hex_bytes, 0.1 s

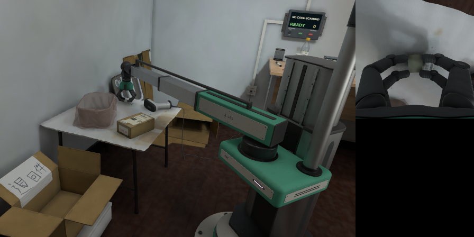R -306 658 1697, 0 100 0, 100 0 -3, 24, tips 18 -19 130, 18 21 130, -18 17 128, -18 -18 129. Camera 1143, 3 41 91, 100 -8 0

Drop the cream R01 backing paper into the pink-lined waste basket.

7FC8037EA7FC7F9800ED3800800800800800800800800800800800800
